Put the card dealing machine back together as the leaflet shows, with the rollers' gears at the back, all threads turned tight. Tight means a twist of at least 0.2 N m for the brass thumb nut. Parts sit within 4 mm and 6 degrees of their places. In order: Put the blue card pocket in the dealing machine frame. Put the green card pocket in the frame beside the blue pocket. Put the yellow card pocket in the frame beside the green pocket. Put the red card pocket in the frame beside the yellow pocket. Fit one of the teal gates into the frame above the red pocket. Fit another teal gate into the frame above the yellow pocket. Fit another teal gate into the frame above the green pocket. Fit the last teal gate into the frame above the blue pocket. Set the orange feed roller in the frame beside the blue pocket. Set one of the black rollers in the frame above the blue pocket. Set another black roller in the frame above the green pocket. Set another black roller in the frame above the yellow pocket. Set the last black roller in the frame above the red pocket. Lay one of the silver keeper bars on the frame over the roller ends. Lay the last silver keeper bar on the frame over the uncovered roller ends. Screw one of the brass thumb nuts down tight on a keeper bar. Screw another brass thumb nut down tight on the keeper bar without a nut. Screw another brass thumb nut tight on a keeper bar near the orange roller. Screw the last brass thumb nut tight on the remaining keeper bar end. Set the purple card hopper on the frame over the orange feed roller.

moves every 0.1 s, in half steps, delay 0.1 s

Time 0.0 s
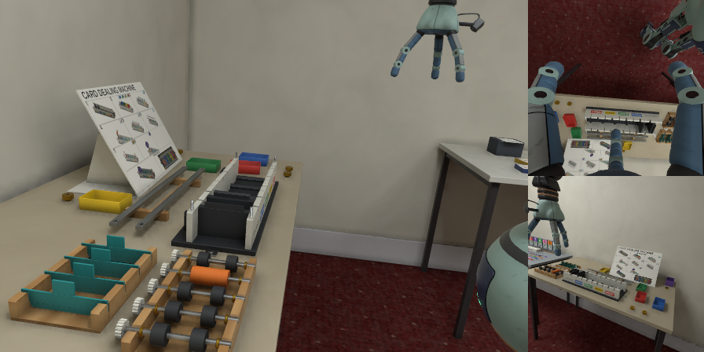C516 R599499496500600500448500414142t500418647i571541647m429541647e605411412

hold
B501499501
B504495505
B509490510
B514485516
B519481521
B523476525
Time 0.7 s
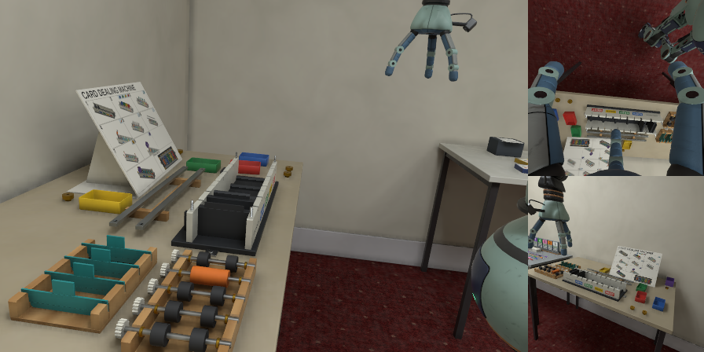C516 R595499500500600500451500413142t500418647i571541647m429541647e603411417

B526473528
B528470532
B531468535
B533466536
B535464538
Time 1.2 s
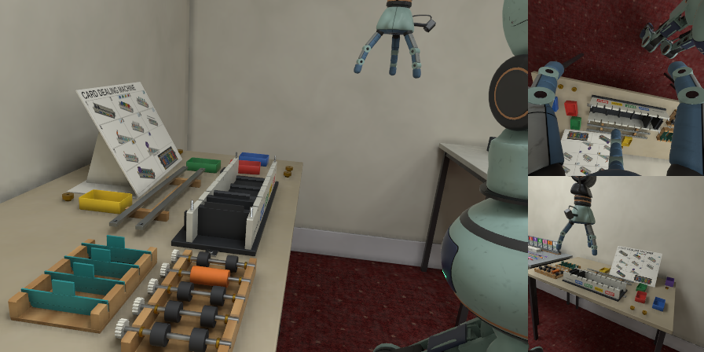C516 R578499518500600500461500408142t500418647i571541647m429541647e596411436

B535464539
B535464539
B535465538
B533466537
B531468534
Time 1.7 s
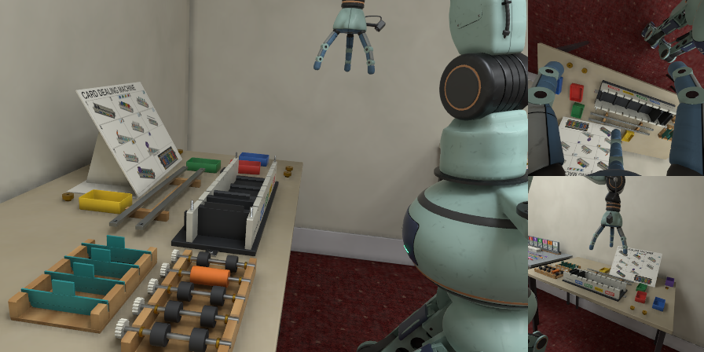C516 R554499538500600500474500403142t500418647i571541647m429541647e583411459

B528471531
B524475527
B521478524
B517482520
B513486515
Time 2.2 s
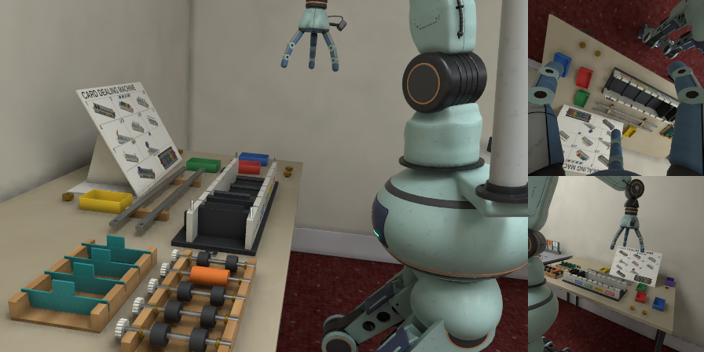C516 R534499550500600499484499401142t500418647i571541647m429541647e570411476

B508491509
B504496504
hold
hold
hold
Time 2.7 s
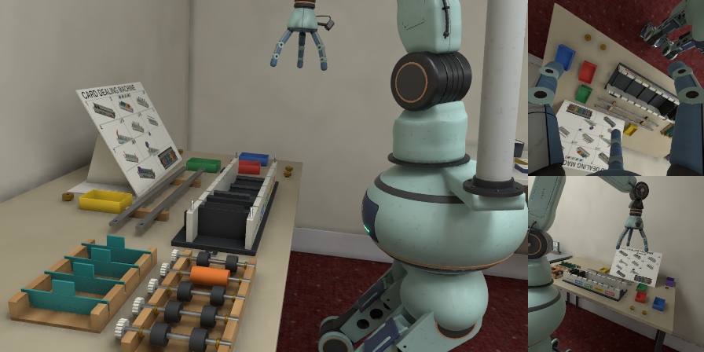C516 R526499554500600499488499401142t500418647i571541647m429541647e566411480

hold
R493514512t500503500i497498500m503498500
R488532525t500512500i490494500m510494500
R480554542i490494500m510494500
R474570555t500510499i491495499m509495499
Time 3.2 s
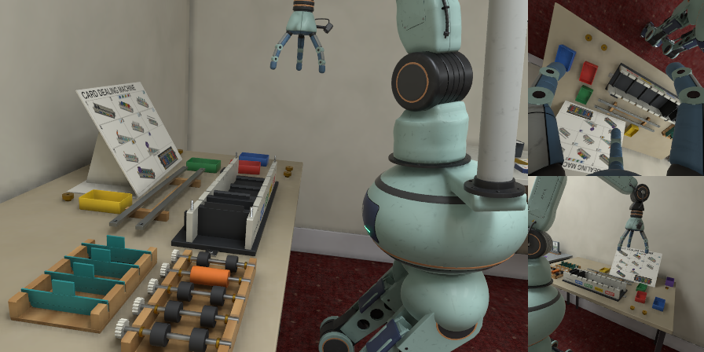C516 R525501555500600500488500401142t500420647i569539647m431539647e565412483

R471576562t500507499i491495499m509495499
R470578563501502502500t500505500i490495500m510495500
R468582564t500505500i489494500m511494500
R468584564t500506500i489494500m511494500
R468582564t500508500i490494500m510494500
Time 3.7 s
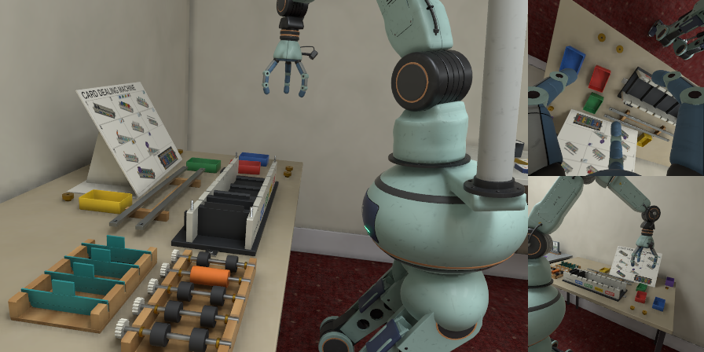C516 R517522572500600499488499401105t500436646i551530647m449530647e554422503

R470580563503502501500t500509500i490494500m510494500
R470580563t500509500i490494500m510494500
R468582564t500509500i490494500m510494500
R469582566t500508500i490494500m510494500
R469582566t500512500i490494500m510494500
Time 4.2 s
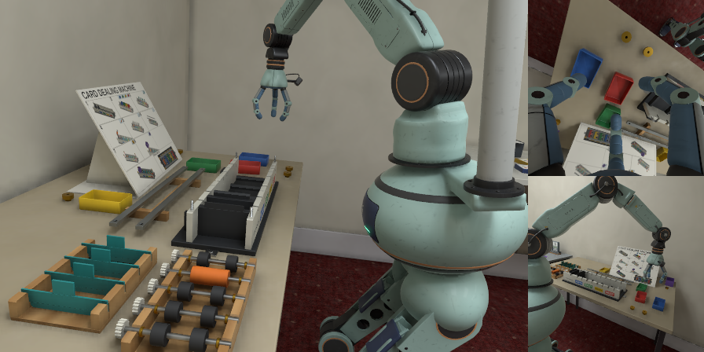C516 R509544589500600499487499401073t500449646i536521647m464521647e545440522

R468580564t500512500i490494500m510494500
R468580564t500512500i490494500m510494500
R470578563503502501500t500512500i490494500m510494500
R474572558t500512500i495497500m505497500
R479558545t500512500i496498500m504498500
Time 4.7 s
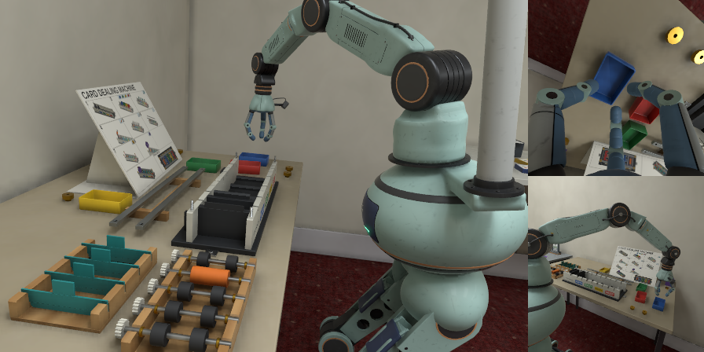C516 R501566606501600499486499401038t500467647i521512647m479512647e539467537

R485536529t500502500i496498499m504498499
R493516514t500508496i486492493m514492493
R498504504t500503499i497498499m503498499
Rt500510497i491495495m509495495
R500500500t500499502i507504503m493504503
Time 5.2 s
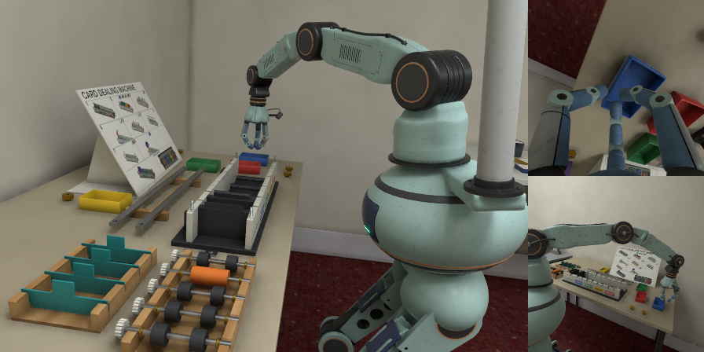C516 R497575613500600500486500401013t500480644i510506643m490506643e538483542

Rt500498501i503502502m497502502
R501506502t500498503i507504504m493504504
R504514502500498500500t500500501i504502502
R504522502
R503526501
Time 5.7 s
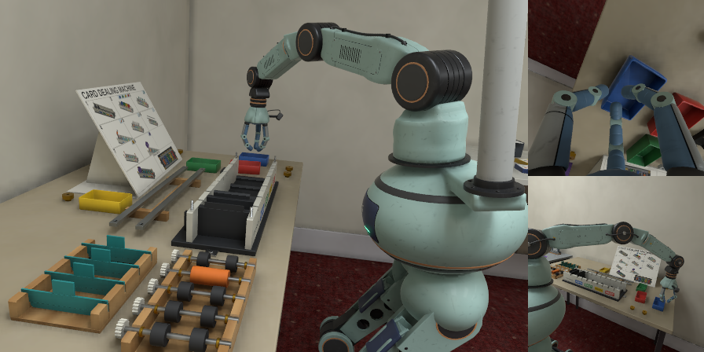C516 R498577613500600500486500401021t500480647i515509646m485509646e538483542

R500526500
R500524500
hold
hold
hold
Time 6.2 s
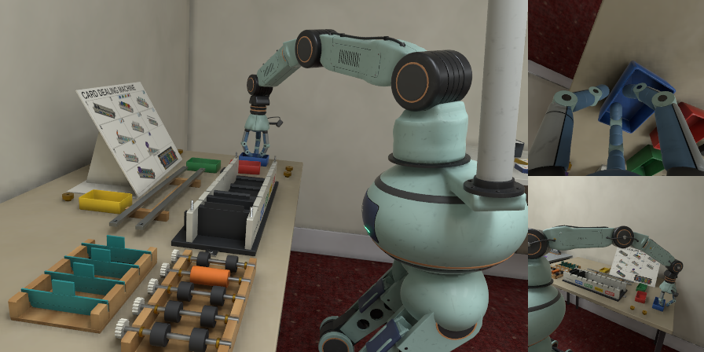C516 R498583613500600500487500401022t500480646i517509647m484509647e538487543

R500500500
Rt500505500i496498500m505497500
hold
Rt500505500i495497500m505497500
Rt500505500i495497500m505497500
Rt500505500i495497500m505497500
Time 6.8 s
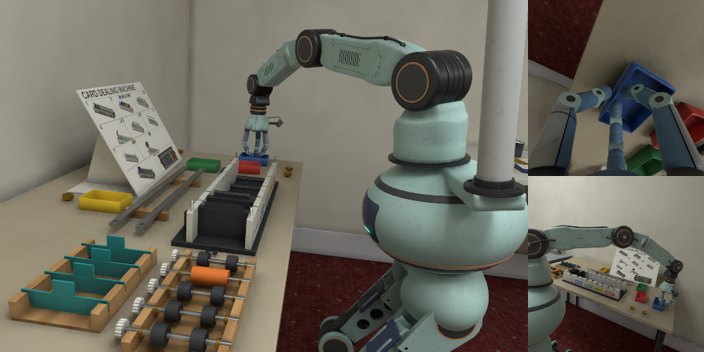C516 R498583613500600500487500401013t500485646i513508647m488507647e538487543

Rt500505500i495497500m505497500
Rt500500499i495497500
Rt500499499i494497499m501499499
Rt500506497i494496496m507495495
Rt500515494i485491489m517490489
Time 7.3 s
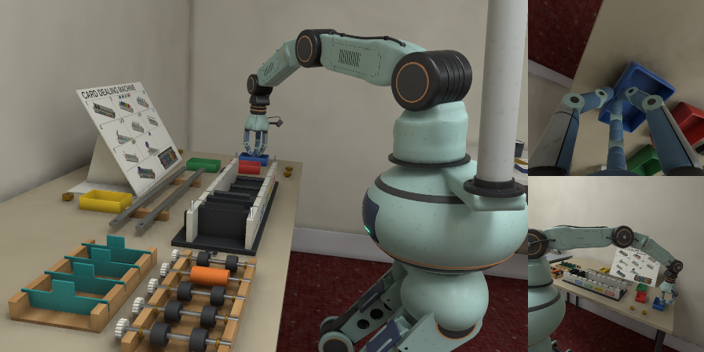C516 R498583613500600500487500401004t500487647i507505648m492505648e538487543

Rt500522489i478487481m525486481
Rt500522487i476485479m526485479
Ri476485480
hold
hold
R500482500
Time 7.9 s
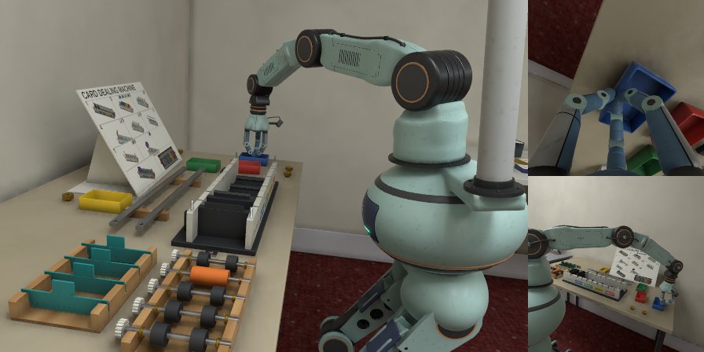C516 R498583613500600500487500401000t500491646i505504646m495504646e538487543

R499462498
R499442488
R501434476
R498430461
R496438447
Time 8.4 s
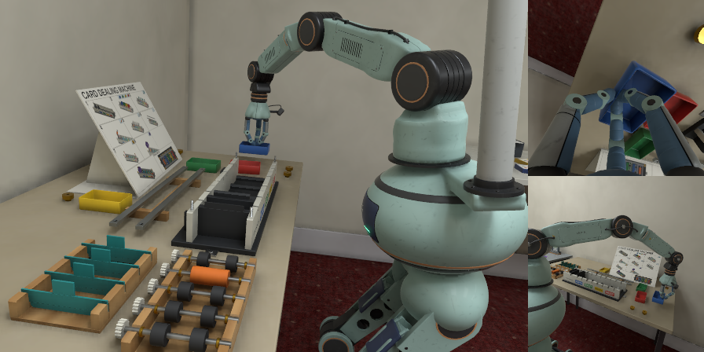C516 R498570610500600501487501401000t500491646i505504646m495504646e538476540

R495446434
R495454424
R494464415
R494472411
R493480406
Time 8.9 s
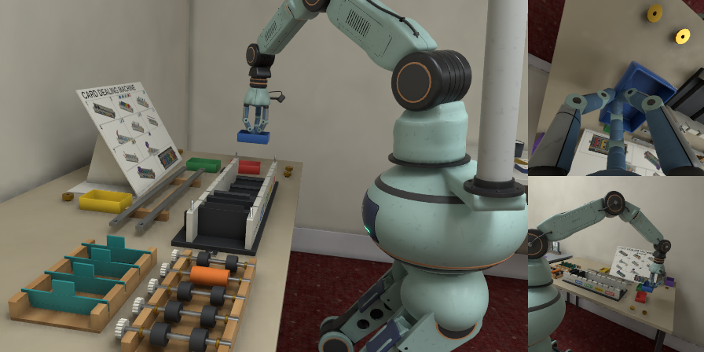C516 R496557590500600501487501401000t500491646i505504646m495504646e537453527

R494484403498500501500
R493490399
R494492396
R494496396
R493498395
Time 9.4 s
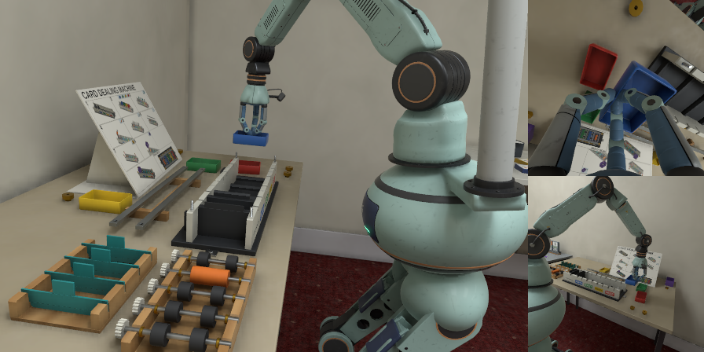C516 R495554566499600501487501401000t500491646i505504646m495504646e538437511

R492498397
R493496395
R494496396
R493498395
R494498396
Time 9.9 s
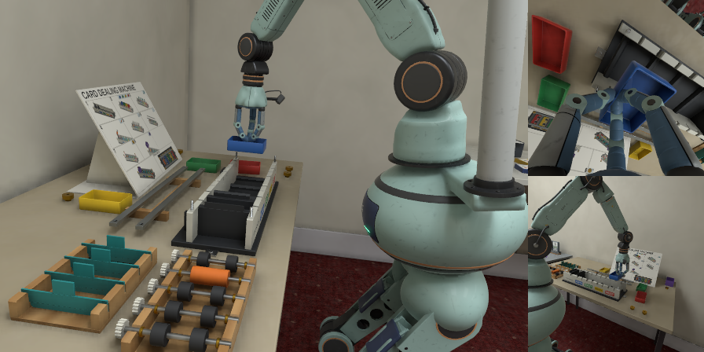C516 R493553537499600501487501401000t500491646i505504646m495504646e539428496

R493498395
R493498395
R493498395
R494498396498500501500
R492498397
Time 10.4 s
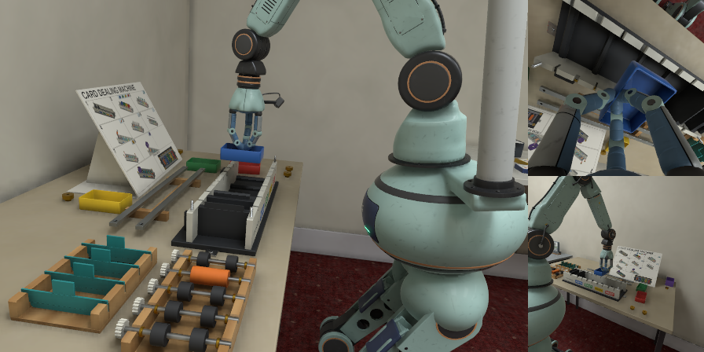C516 R491553506499600501487501401000t500491646i505504646m495504646e541422483

R491500396
R494504396
R494516403
R494530415
R495536446
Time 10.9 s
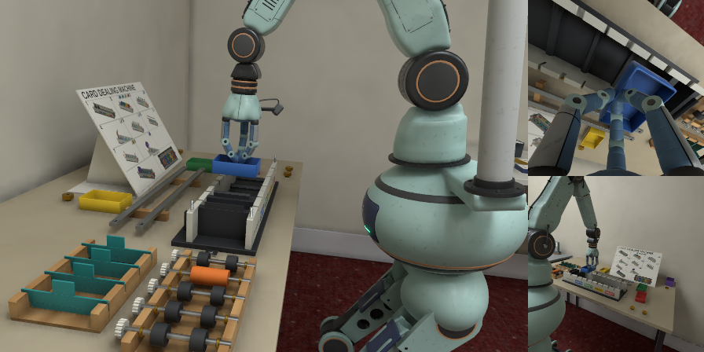C516 R490555479499600501487501401000t500491646i505504646m495504646e541420472

R497534478
R499520496
R502508499498500501500
hold
R500498500
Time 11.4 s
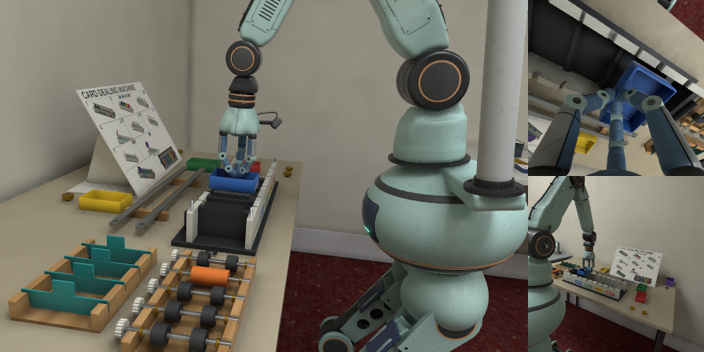C516 R490561474499600500487500401000t500491646i505504646m495504646e535424470

hold
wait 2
R504506502
R506510506497500499500
R505514504
R501516502
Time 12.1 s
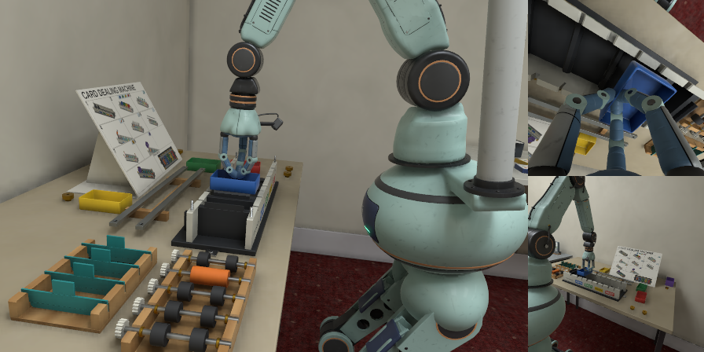C516 R490562474499600500487499401000t500491646i505504646m495504646e535424470

R500516500
R500514500
R500508500
hold
hold
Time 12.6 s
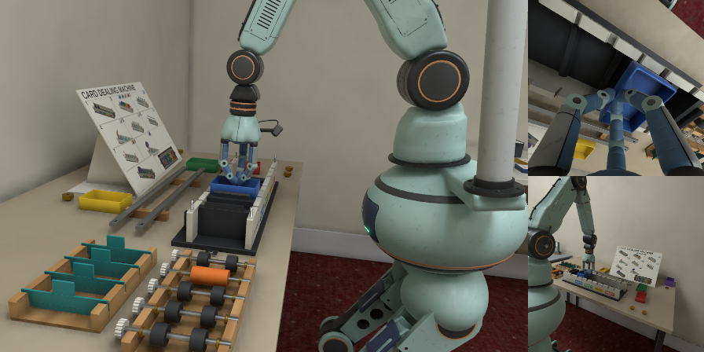C516 R490565474499600499487499401000t500491646i505504646m495504646e532426471

R500514500
R500528500
R500540500
R500544500
R500542500
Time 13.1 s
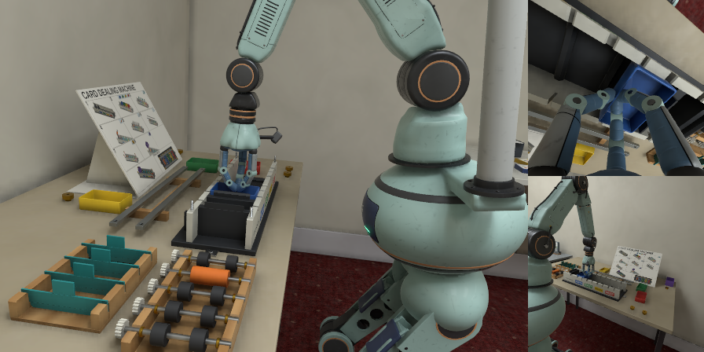C516 R491571474499600499487499401000t500491646i505504646m495504646e528429471

R500536500
R500526500
R500516500
hold
hold
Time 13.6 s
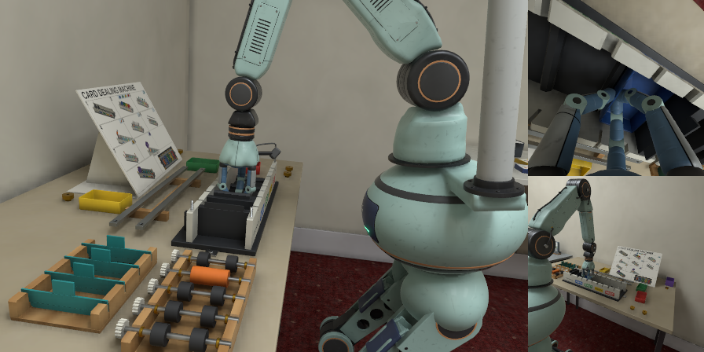C516 R490579474499600499487499401000t500491646i505504646m495504646e522435472

hold
Rt500511494i487492491m514492491
Rt500499500i499500500m501500500
Rt500498500i502501500m498501500
Rt500496500i503502500m497502500
Rt500491499i509504499m491504499
Rt500491500i508504500m491504500
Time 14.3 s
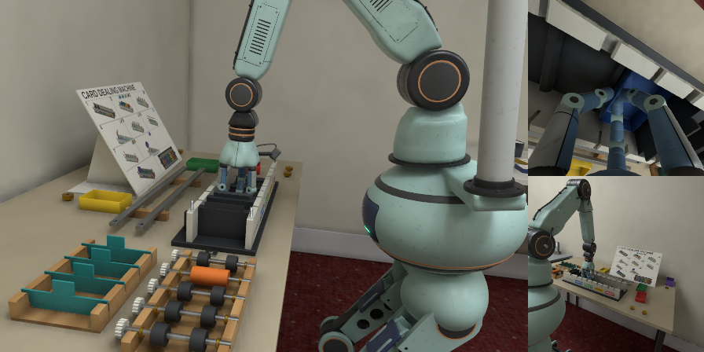C516 R490579474499600499487499401006t500487646i508506646m492506647e522435472

Rt500495500i507503500
hold
hold
hold
R500482500i501500501
R500460500
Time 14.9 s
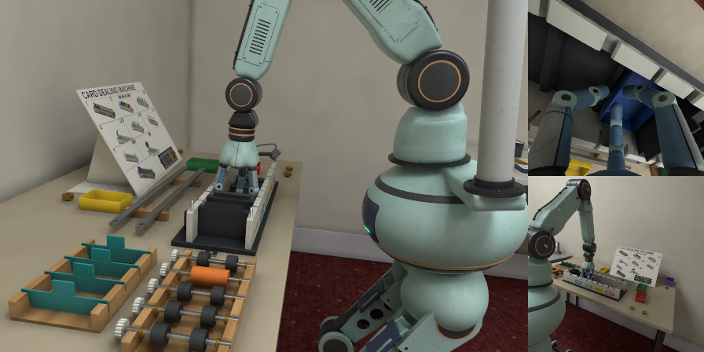C516 R490579474499600499487499401022t500480646i516510646m484510647e522435472

R502440499i501500500
R501432504
R492436527
R483450554
R472470578
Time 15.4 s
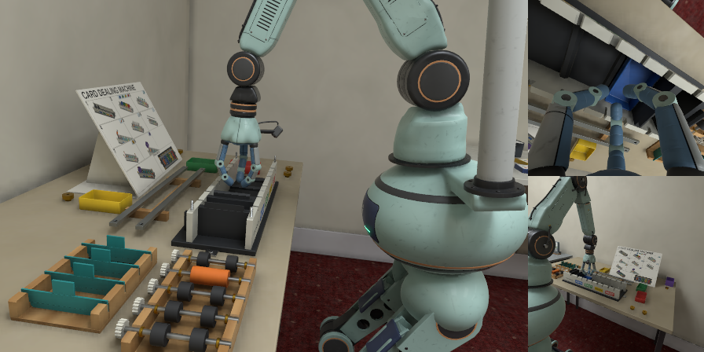C516 R490565476499600499487499401023t500480646i517510646m484510647e533426472

R468490593500498500500
R468502600
R467506603
R468508605502500499500
R468508605
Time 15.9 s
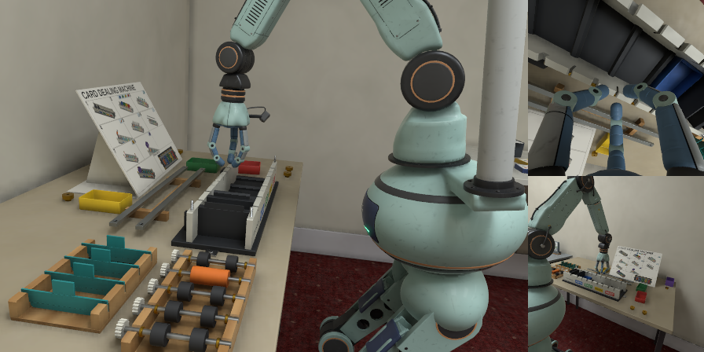C516 R482561501499600498487498401023t500480646i517510646m484510647e531429483

R467506603
R467506603
R468508605
R467508603
R467506603503498501500
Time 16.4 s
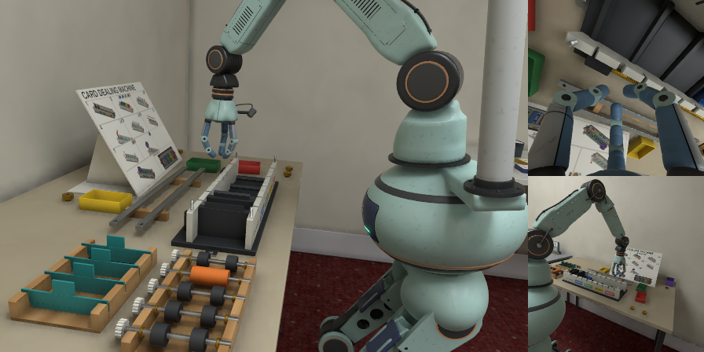C516 R473563529500600498487498401023t500480646i517510646m484510647e525439497

R467506603
R467508603
R467508603
R467510603
R469514602503500501500
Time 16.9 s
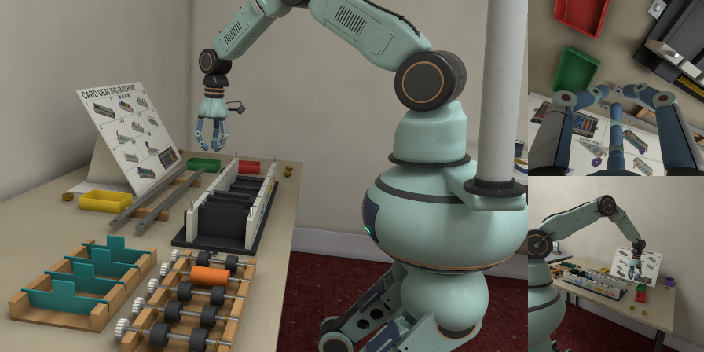C516 R464565557500600499488499401023t500480646i517510646m484510647e521455511

R470526596
R471536584
R481540555
R490536525
R494520506
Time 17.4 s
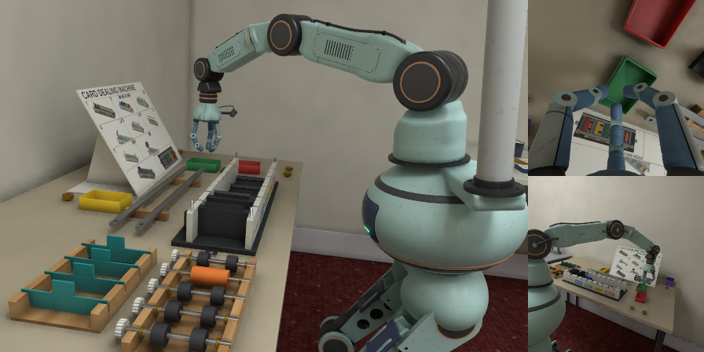C516 R457573580501600499488499401023t500480646i517510646m484510647e518483524

hold
hold
R500500500
hold
R500506500
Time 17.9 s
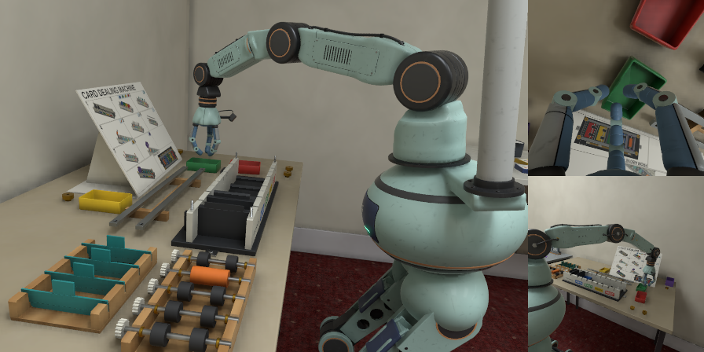C516 R456576581500600500488500401023t500480646i517510646m484510647e518486525

R502514499500502500500
R502522499
R500524500
R500526500
R500522500
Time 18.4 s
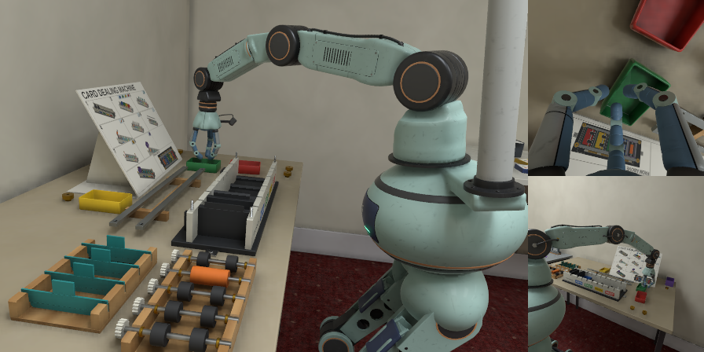C516 R457580581500600500488500401023t500480646i517510646m484510647e517488525

R500514500
hold
hold
hold
Rt500504500i496498500m504497500
hold
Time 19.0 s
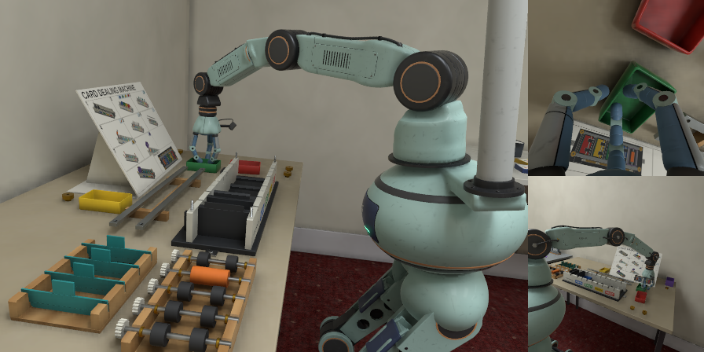C516 R457583581500600500488500401023t500481646i517510646m484510647e517490526

Rt500504500i496498500m505497500
Rt500504500i496498500m505497499
Rt500504500i496498500m505497499
Rt500504500i496497500m504497500
Rt500504500i496497500m504498500
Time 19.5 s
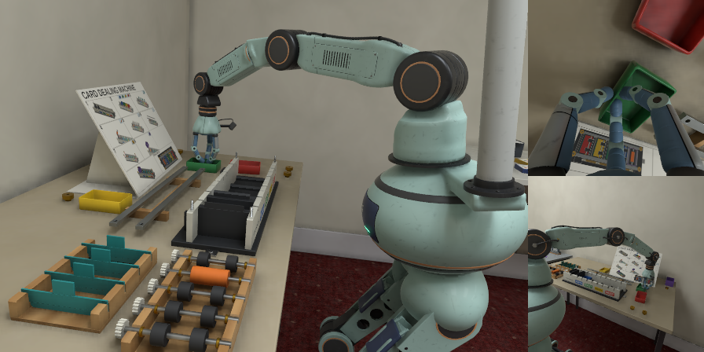C516 R457583581500600500488500401008t500487646i511507647m491506646e517490526

Rt500500501i496497500m502499500
Rt500499500i495497500m499500500
Ri495497500
Rt500509496i491494494m510494494
Rt500517491i482489485m520488486
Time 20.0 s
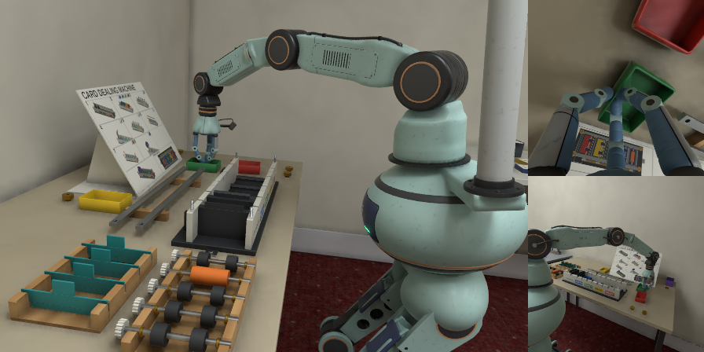C516 R457583581500600500488500401005t500487647i507504648m491505647e517490526

Rt500523486i476486478m527485479
Rt500521487m525486480
Ri477486481
Rt500520488m524486481
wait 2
R499480498
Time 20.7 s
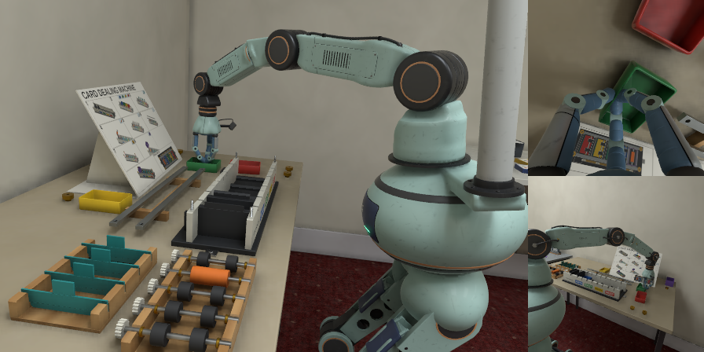C516 R457583581500600500488500401000t500490646i505503646m495504645e517490526

R499458496
R502438484
R505430471
R505434449
R506444429
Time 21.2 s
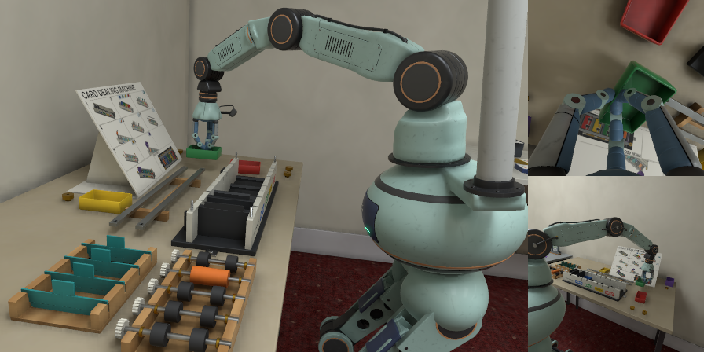C516 R457569576499600500487500401000t500490646i505503646m495504645e518478523

R508460414
R508474404
R512486399
R516490394
R523494394
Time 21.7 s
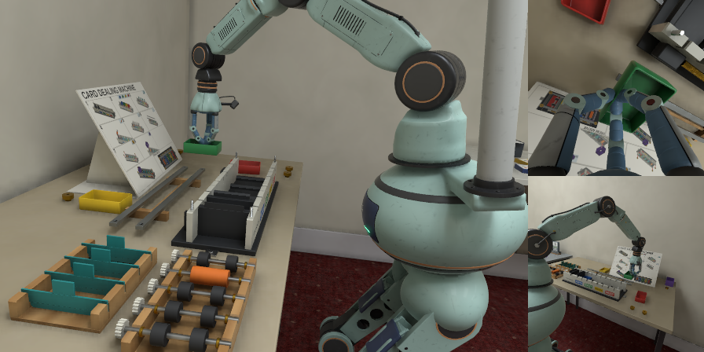C516 R459561554499600501488500401000t500490646i505503646m495504645e520454509

R529494395
R538494398
R547494400
R554494404
R560494410
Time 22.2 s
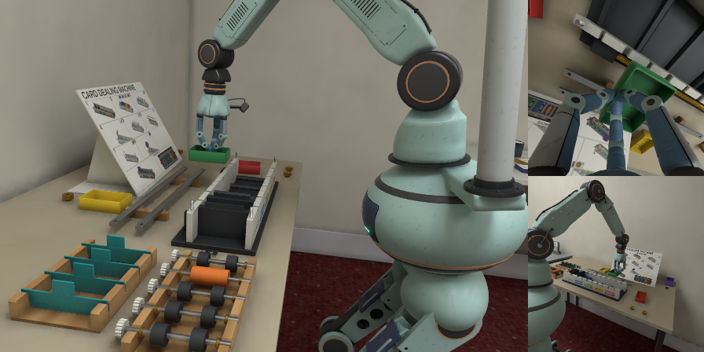C516 R470560523499600501488501401000t500490646i505503646m495504645e525438494

R566494415499502498500
R570494418
R569498419
R563504425
R546512446
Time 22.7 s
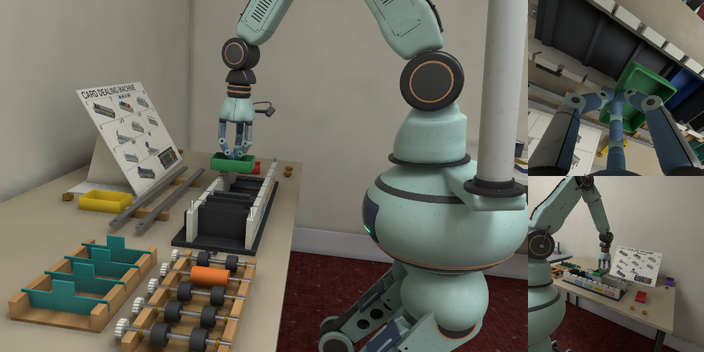C516 R488558501500600501487501401000t500490646i505503646m495504645e535426482

R526518471
R509514489
hold
R500500500498500501500
hold
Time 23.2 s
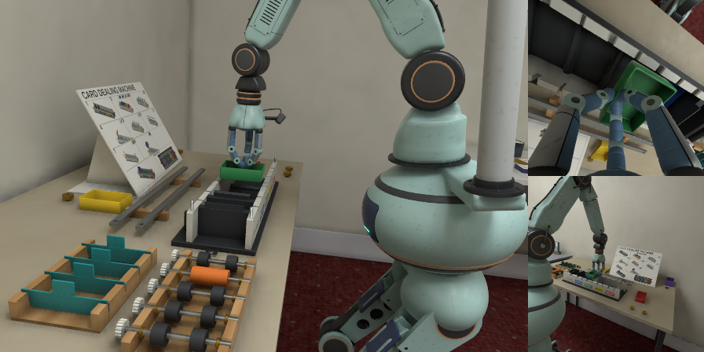C516 R493561495500600500487500401000t500490646i505503646m495504645e536424479

hold
R500504500498500501500
R500508500498502504500
R498514501
R498516501
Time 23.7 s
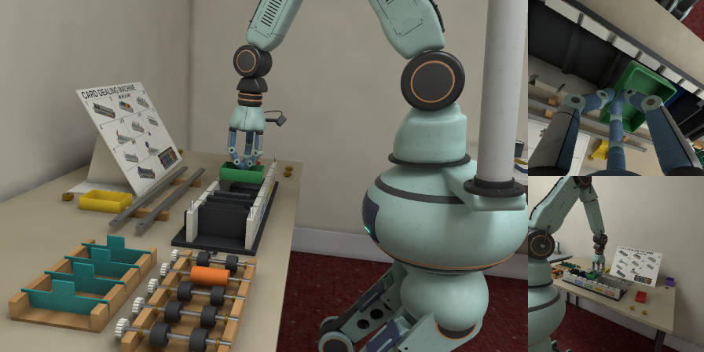C516 R493562495498600499486499401000t500490646i505503646m495504645e536425480

R500516500
R500514500
R502510499
hold
hold
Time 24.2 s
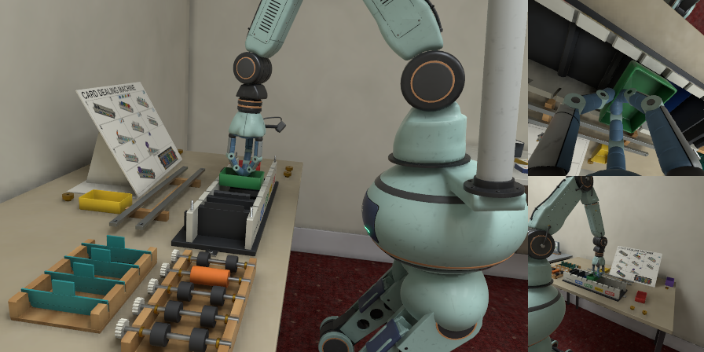C516 R493566495498600499486499401000t500490646i505503646m495504645e533427481

hold
R500512500
R500528500
R498540501
R500546500
R500544500
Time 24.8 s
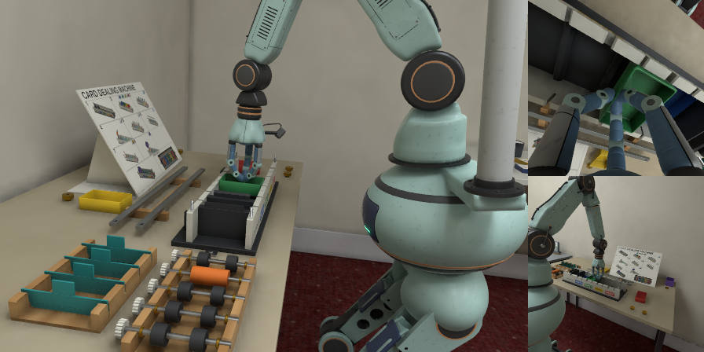C516 R493571495498600499486499401000t500490646i505503646m495504645e529430482

R500536500499500503500
R500524500
R500516500
hold
hold
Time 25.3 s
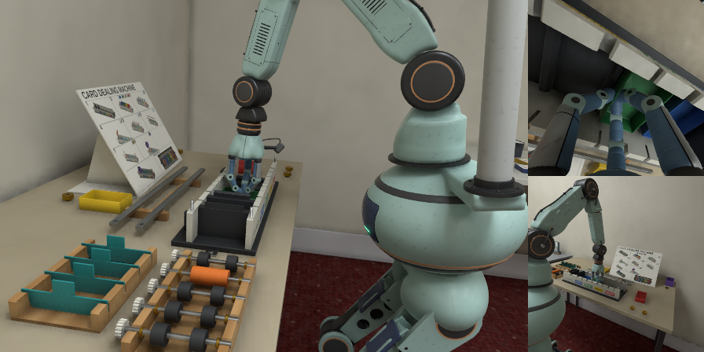C516 R493580495497600499486498401000t500490646i505503646m495504645e524436484

hold
Rt500515491i482489486m519489486
Rt500505497i493496496m507496496
Rt500499500i501500500m499500500
Rt500497500i502501500m497501500
Rt500495500i504502500m496502500
R500502500t500491500i509505500m492504500
Ri510505500
Rt500495501i507504501m494503501
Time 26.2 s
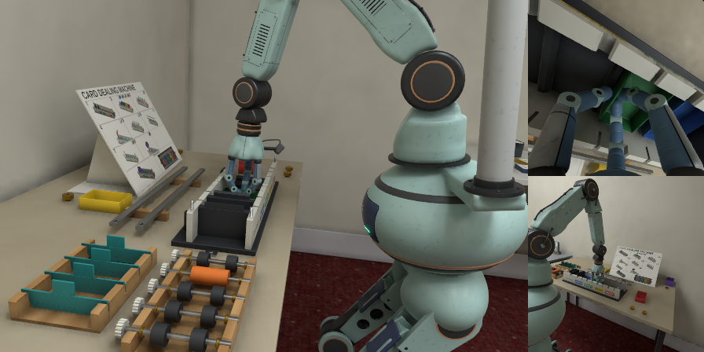C516 R493580495497600499486498401010t500484646i510506646m490506646e523436484

Rt500500501
hold
hold
hold
R500482500
R500462500
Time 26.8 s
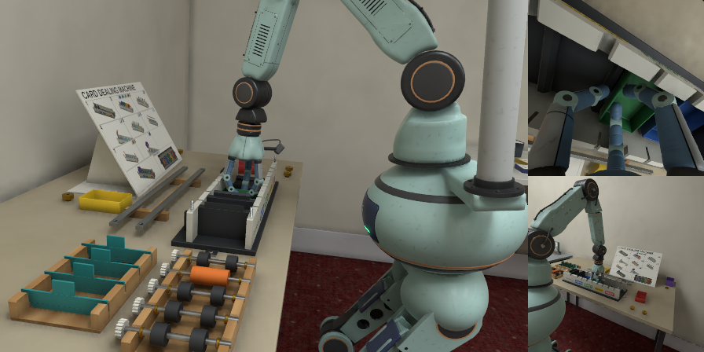C516 R493580495497600499486498401022t500481647i516510647m484509646e523436484

R500444500
R497432499
R481436493
R460448486
R432472477501500497500
